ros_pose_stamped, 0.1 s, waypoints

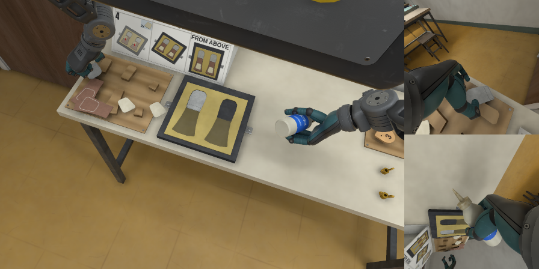R 190 -151 136, 20 95 -23, -46 -12 -88, 13, tips 16 32 123, 20 59 124, 4 60 123, -12 65 121. L 194 484 46, 31 11 -94, 81 -54 21, 35, tips 16 -12 111, 15 -81 112, 6 -43 74, -10 -41 66. Base. Camera -280 -44 793, 45 12 -88, 35 -93 5
right_pose: {position: {x: 0.1900, y: -0.1509, z: 0.1357}, orientation: {x: -0.745, y: 0.248, z: 0.073, w: 0.614}}
right_gripper: {position: 0.0128}
right_thumb: {thumb_x: 0.0158, thumb_y: 0.0318, thumb_z: 0.1230}
right_index: {index_x: 0.0204, index_y: 0.0592, index_z: 0.1240}
right_middle: {middle_x: 0.0044, middle_y: 0.0600, middle_z: 0.1233}
right_ring: {ring_x: -0.0119, ring_y: 0.0650, ring_z: 0.1211}
left_pose: {position: {x: 0.1943, y: 0.4843, z: 0.0464}, orientation: {x: 0.862, y: 0.478, z: 0.166, w: 0.029}}
left_gripper: {position: 0.0351}
left_thumb: {thumb_x: 0.0155, thumb_y: -0.0123, thumb_z: 0.1114}
left_index: {index_x: 0.0151, index_y: -0.0813, index_z: 0.1123}
left_middle: {middle_x: 0.0062, middle_y: -0.0435, middle_z: 0.0741}
left_ring: {ring_x: -0.0098, ring_y: -0.0405, ring_z: 0.0660}
base: {forward: 0.0000, left: 0.0000, turn_left: 0.000}

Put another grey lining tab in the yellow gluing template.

right_pose: {position: {x: 0.1904, y: -0.1509, z: 0.1360}, orientation: {x: -0.745, y: 0.248, z: 0.073, w: 0.614}}
right_gripper: {position: 0.0008}
right_thumb: {thumb_x: 0.0177, thumb_y: 0.0426, thumb_z: 0.1204}
right_index: {index_x: 0.0199, index_y: 0.0515, index_z: 0.1212}
right_middle: {middle_x: 0.0044, middle_y: 0.0608, middle_z: 0.1235}
right_ring: {ring_x: -0.0125, ring_y: 0.0631, ring_z: 0.1202}
left_pose: {position: {x: 0.1996, y: 0.4829, z: 0.0335}, orientation: {x: 0.862, y: 0.478, z: 0.168, w: 0.029}}
left_thumb: {thumb_x: 0.0155, thumb_y: -0.0122, thumb_z: 0.1115}
left_index: {index_x: 0.0153, index_y: -0.0809, index_z: 0.1121}
left_middle: {middle_x: 0.0062, middle_y: -0.0435, middle_z: 0.0742}
left_ring: {ring_x: -0.0098, ring_y: -0.0406, ring_z: 0.0656}
base: {forward: 0.0002, left: -0.0005, turn_left: 0.001}
